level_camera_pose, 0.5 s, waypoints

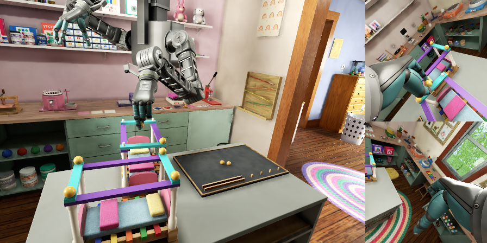R -448 -10 867, 0 100 0, -56 0 -83, 96, tips 15 -12 123, 21 106 124, 4 106 125, -13 107 122. L -120 224 582, 0 100 0, -1 0 100, 9, tips 16 -30 124, 16 -62 125, 7 -45 64, -10 -42 57. Base. Camera 507, 2 34 94, 100 -6 0
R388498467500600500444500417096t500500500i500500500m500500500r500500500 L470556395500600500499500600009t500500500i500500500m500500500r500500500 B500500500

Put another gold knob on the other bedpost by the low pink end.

L458562387500600500497500600000t501493498i501506498
